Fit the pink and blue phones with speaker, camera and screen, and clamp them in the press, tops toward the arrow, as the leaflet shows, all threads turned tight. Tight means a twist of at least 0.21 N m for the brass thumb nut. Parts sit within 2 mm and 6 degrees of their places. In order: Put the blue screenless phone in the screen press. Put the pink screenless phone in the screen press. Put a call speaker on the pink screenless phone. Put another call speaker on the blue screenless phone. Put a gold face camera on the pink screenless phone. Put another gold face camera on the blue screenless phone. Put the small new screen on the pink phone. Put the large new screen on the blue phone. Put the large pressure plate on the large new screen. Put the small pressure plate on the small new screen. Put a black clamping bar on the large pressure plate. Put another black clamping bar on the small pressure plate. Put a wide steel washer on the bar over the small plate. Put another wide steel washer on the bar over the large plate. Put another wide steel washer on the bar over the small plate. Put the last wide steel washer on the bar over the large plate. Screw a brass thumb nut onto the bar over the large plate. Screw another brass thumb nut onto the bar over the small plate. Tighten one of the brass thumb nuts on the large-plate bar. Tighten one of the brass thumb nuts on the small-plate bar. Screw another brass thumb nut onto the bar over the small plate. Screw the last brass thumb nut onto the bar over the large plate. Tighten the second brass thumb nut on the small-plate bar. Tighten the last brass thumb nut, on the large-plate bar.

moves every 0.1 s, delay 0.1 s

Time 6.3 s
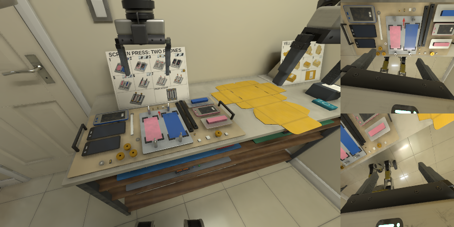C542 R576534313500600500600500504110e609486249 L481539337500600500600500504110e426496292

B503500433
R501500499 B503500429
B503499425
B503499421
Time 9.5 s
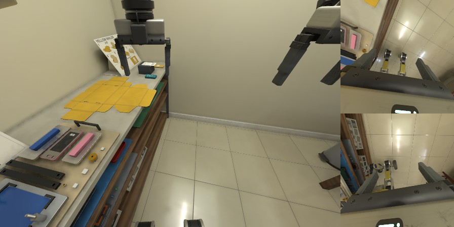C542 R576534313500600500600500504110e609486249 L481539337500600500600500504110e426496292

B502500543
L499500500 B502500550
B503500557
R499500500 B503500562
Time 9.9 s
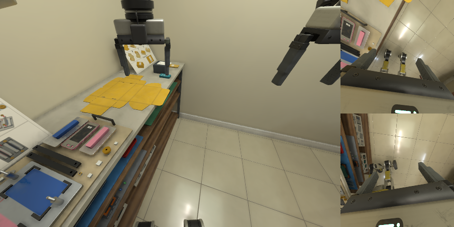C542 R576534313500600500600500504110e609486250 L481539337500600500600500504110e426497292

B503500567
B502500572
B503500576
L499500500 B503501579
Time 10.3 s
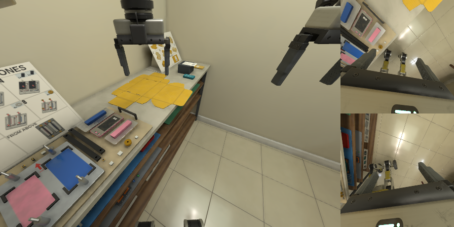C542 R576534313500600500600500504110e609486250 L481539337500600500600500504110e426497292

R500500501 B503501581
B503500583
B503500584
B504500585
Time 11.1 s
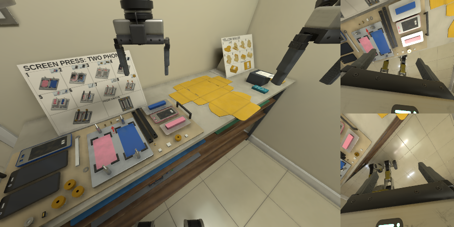C542 R576534313500600500600500504110e609486250 L481539337500600500600500504110e426497292

B503500576
B503500571
B503500567
B502500562
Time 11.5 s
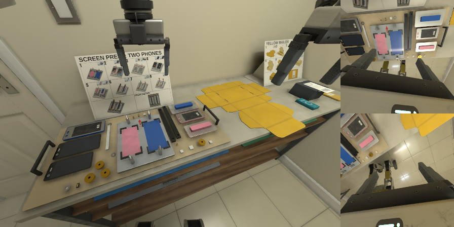C542 R576534313500600500600500504110e609486250 L481539337500600500600500504110e426497292

B502500556
L501500499 B502500549
B502500543
R501500500 L501500500 B502500536
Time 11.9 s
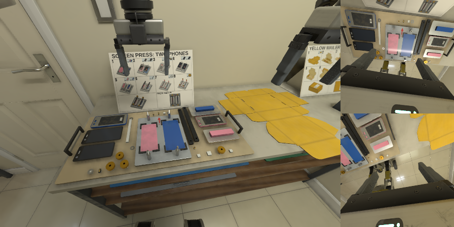C542 R576534313500600500600500504110e609486250 L481539337500600500600500504110e426497292

R501500499 B501500528
B501500521
B500500513
L501500500
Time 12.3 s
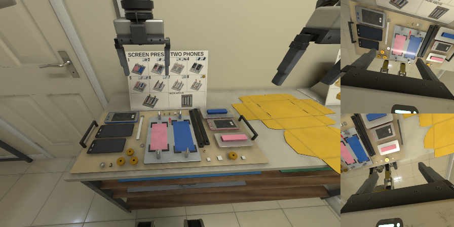C542 R576534313500600500600500504110e609486250 L481539337500600500600500504110e426497292

hold
R501500499
hold
hold
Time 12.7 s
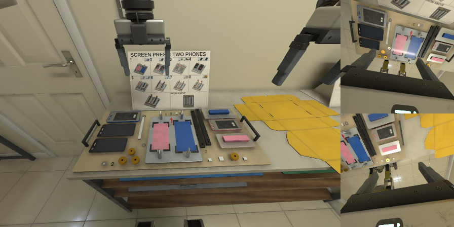C542 R576534313500600500600500504110e609486250 L481539337500600500600500504110e426497292

hold
R501500500
R504499500501502500500
R508499500501504501500
R511499499502506501500
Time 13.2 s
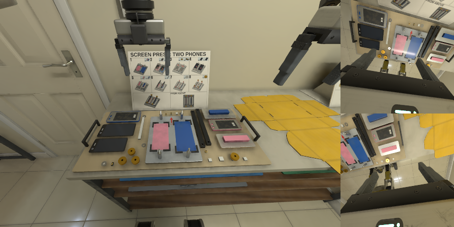C542 R577534313500600501600500502110e610486249 L481539337500600500600500504110e426497292

R515498498502508501500
R518498497503510502500e507506487
R522499497503511503500e509508485
R524500497503512503500e511511484
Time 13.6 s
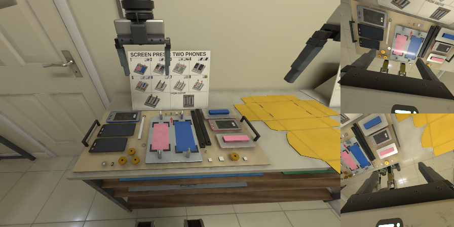C542 R584533312497600505599503489110e613489245 L481539337500600500600500504110e426497292

R526502496504514503500e512514484
R527504495504515504500e513518483
R526506495503516505500e513520484
R526509495503516506500e513522485
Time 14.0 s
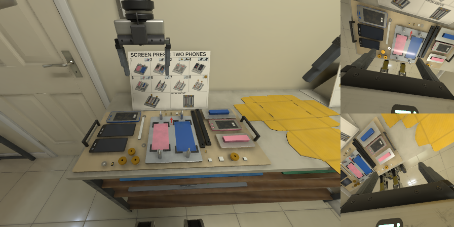C542 R595534311493599511595510469110e618495238 L481539337500600500600500504110e426497292

R525512496502516507500e513525487
R522515497502516508500e513529490
R518518499501516508500e512531493
R514520502501514508500e510530497
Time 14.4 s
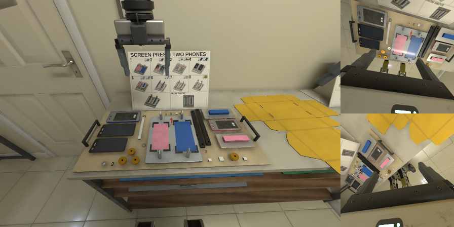C542 R605540309485597517583522448110e624506232 L481539337500600500600500504110e426497292

R510522505500513508500e509531501
R504523508499512508500e508532506
R498523511499511508500e507533511
R493522515498509507500e505532516
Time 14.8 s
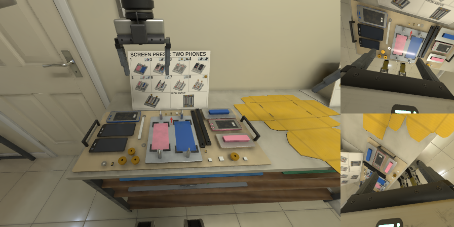C542 R608549312476595520568531434110e628519232 L481538337500600500600500504110e426496292

R488520518498507506500e504527521
R483519521498506505500
R478514523498506504500e498521528
R474513524497505503500e496516532 Le499498500
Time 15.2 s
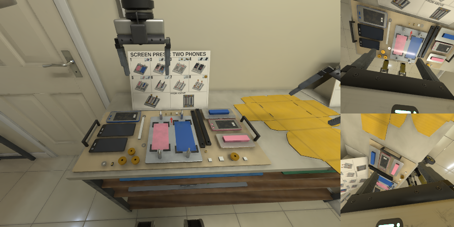C542 R602558320470593520558535426110e629532241 L481539337500600500600500504110e426497292

R469511525496505501500e494510534 Le500499499
R465510525494506500500e492506537
R463510522493508500500e490500537
R463511518492509500500e489496533
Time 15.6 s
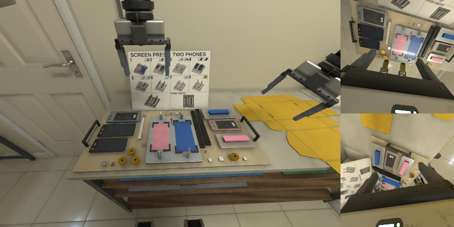C542 R589563330470594516550529419110e626537256 L481539337500600500600500504110e426496292

R465510515491510499500e488493531
R468510513491510497500e487490529 Le499499499
R471510510492511496500e487488526 Le500501499
R475509508493511495500e486487523
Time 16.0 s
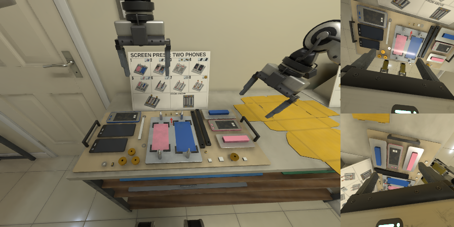C542 R574567336475597507538517409110e621535269 L481539337500600500600500504110e426496292

R479507506494511494500e486486521
R483505505495511493500e488485516
R487504505496510493500e487485516
R490504504497510493500e488485513
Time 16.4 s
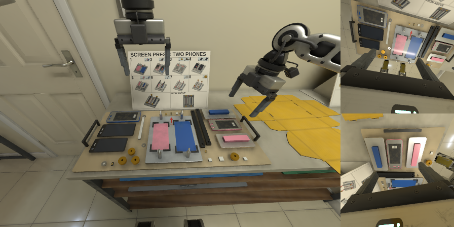C542 R566570339485599502523505403110e615528278 L481539337500600500600500504110e426496292

R493503504498509493500e490485509
R495502503499508494500e491488508
R497501503499507495500e492490507
R498501502499506495500
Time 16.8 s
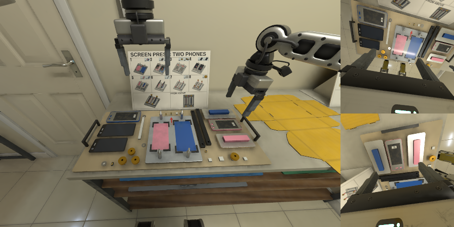C542 R563571340495600500511501401110e610522283 L481539337500600500600500504110e426496292

R499500502500504496500e495492503
R499500501500503497500
hold
hold
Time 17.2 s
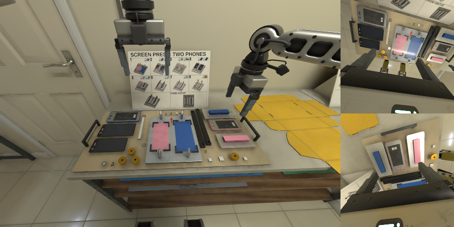C542 R562571341500600500505500400110e608519285 L481539337500600500600500504110e426496292

R501501499500500500462 L499501500500499500475
R503505493 L494507503500493500500
R506510486 L486516507500484500500
R509514479 L477526511500474500500
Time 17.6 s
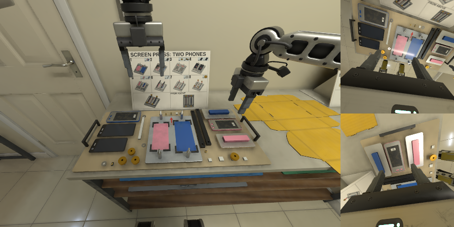C542 R563572339500600500505500400072e608520284 L479541338500600500599500511085e425496292

R510517474 L469533513500466500500
R509517475 L465538515500461500500
R508514479 L463540517500459500500
R506510485 L462541517500458500500
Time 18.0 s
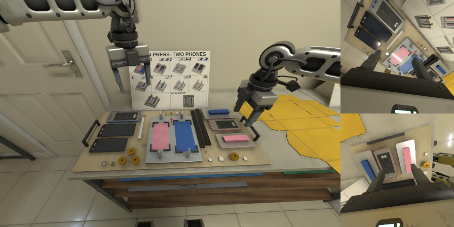C542 R567579329500600500505500400072e615523277 L466555343500600500581500558085e417501292

R504507490 L462542517500457500500
L463542517500457500500
L464541517501459500500e489515500
R500500500 L469540514501463500500e492514501
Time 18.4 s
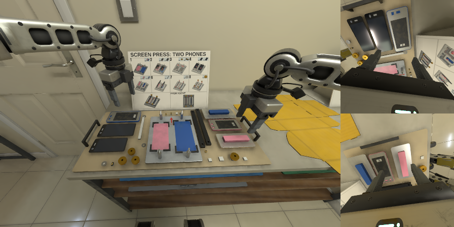C542 R569582325500600500505500400072e618525273 L450573351500600499531501595085e410509292

L476539510500470500500e495516503
L485536506500483500500e497517504
L492530504e499513503
L497522501
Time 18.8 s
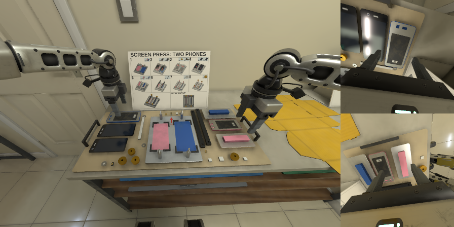C542 R569582325500600500505500400072e618525273 L441589354500600499495501600085e407516293

R500500500501500501500 L500514500
L501508500500500500500
R500500499500500500500
hold
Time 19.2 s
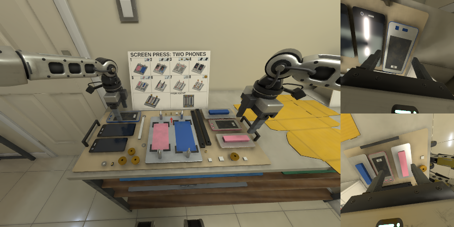C542 R569582325499600501505501400072e618525272 L441595355500600500496500600085e408519294

hold
hold
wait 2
L500507500
L500514500
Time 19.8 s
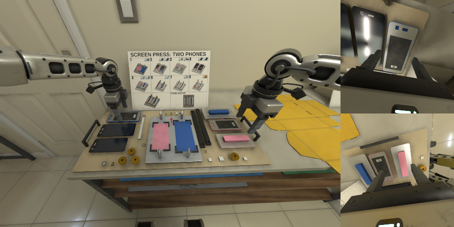C542 R569582325500600500505500400072e618525272 L441595355500600500496500600085e408519294

L501515500
L501511500
L500506500
hold
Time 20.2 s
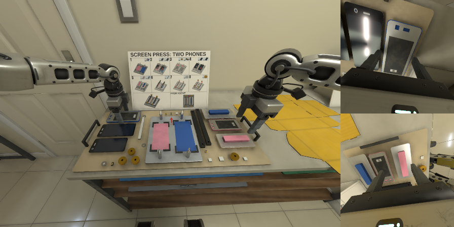C542 R569582325500600500505500400072e618525272 L441600354500600500496500600085e408522295

hold
hold
L500500500500500500485
hold
hold
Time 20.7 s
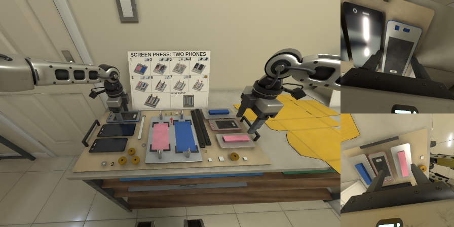C542 R569582325500600500505500400072e618525272 L441601355500600500496500600074e408522295

hold
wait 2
L500489500
L501476500
L506461498501502500500
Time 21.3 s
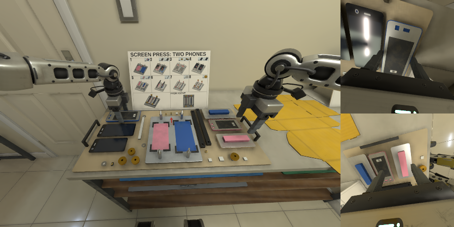C542 R569582325500600500505500400072e618525272 L441598354500600500496500600074e408522294

L514455495500506500500
L531466488500518500500
L547483482500531500500
L555494479500537500500e520491507
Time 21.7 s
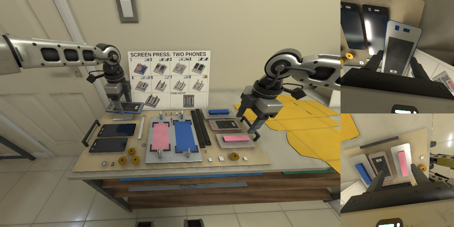C542 R569582325500600500505500400072e618525272 L450583351500600500514500599074e409514293

L557498478500536500500
L557500477500535500500
L557500477500536500500
L558499477500536500500
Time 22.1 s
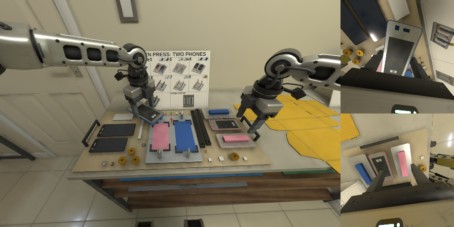C542 R569582325500600500505500400072e618525272 L474582342500600500563500577074e418512297

L558500478500535500500
L557500478500535500500e540501508
L555501478499535500500
L549509480500531500500
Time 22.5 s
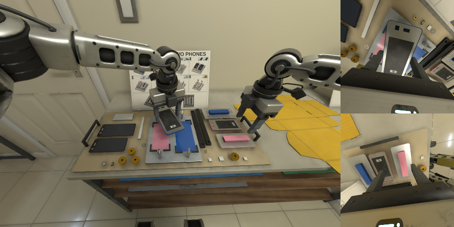C542 R569582325500600500505500400072e618525272 L499582332499600500594501534074e434512301

L539519485500525499500
L524526491500515499500
L510528497
L502524499
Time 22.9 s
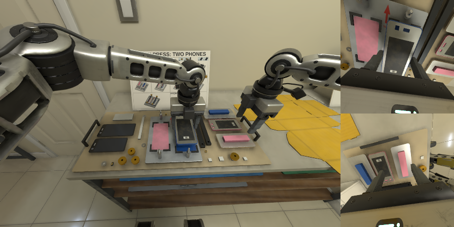C542 R569581325500600500505500400072e618525272 L513591327500600500600500504074e447518303

L500516500
L500508500500500500500
hold
hold
